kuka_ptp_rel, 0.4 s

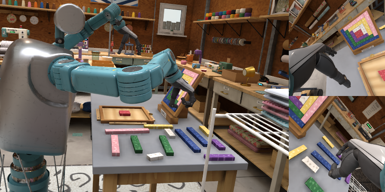R joints 116 73 -88 118 69 -79 57, 539 -344 130, -1 0 -100, 98 -18 -1, 21, tips 17 21 107, 17 71 108, 6 43 74. L joints 138 33 -80 103 89 -98 70, 510 114 312, 0 0 -100, -100 0 0, 96, tips 15 12 123, 21 -106 124, 4 -106 125. Torso joints 175. Base. Camera -106 -1160 411, 48 85 -23, 87 -48 8

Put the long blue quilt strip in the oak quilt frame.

R: PTP_REL {A1 -8.55, A2 0.04, A3 -6.55, A4 -3.57, A5 -10.94, A6 10.21, A7 6.03}
R: GRIP(17.6)
R: SET_thumb({thumb_x -0.4, thumb_y 1.2, thumb_z -0.3})
R: SET_index({index_x -1.0, index_y 0.8, index_z -0.2})
R: SET_middle({middle_x 0.0, middle_y 1.0, middle_z 0.1})
L: PTP_REL {A1 -0.34, A2 0.09, A3 -0.17, A4 0.23, A5 -0.19, A6 0.23, A7 0.12}
SET_torso({t1 2.2})
